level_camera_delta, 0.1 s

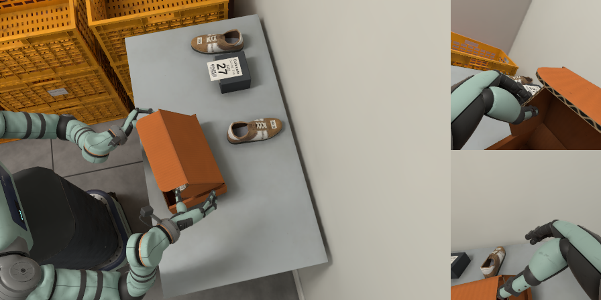R -84 989 198, 6 53 84, 100 -1 -6, 81, tips 13 -8 104, 17 87 105, 3 87 105. L -214 1083 452, 96 27 5, 4 4 -100, 0, tips 14 -33 104, 19 -45 105, 3 -44 104. Base. Camera 1266, 0 95 31, 100 0 0

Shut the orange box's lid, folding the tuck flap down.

R497487534492487508499t500500500i500500500m500500500 L502503499500501502500t499485494i497510496m500505498 B500500500
